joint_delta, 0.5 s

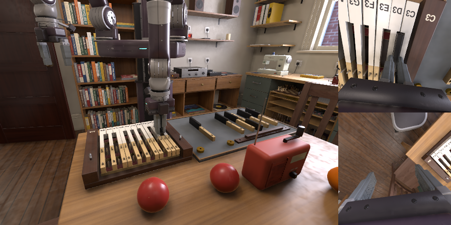R joints 6 18 13 128 0 20 -6, 347 -220 296, 0 0 -100, 0 100 0, 94. L joints 5 43 54 82 9 2 25, 361 216 66, -1 0 -100, -63 78 0, 10. Torso joints 822. Base. Camera 861 391 341, -90 -25 -36, -27 96 1

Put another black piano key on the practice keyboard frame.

R500498504499500500500500 L499490490522502498498515 B500500500
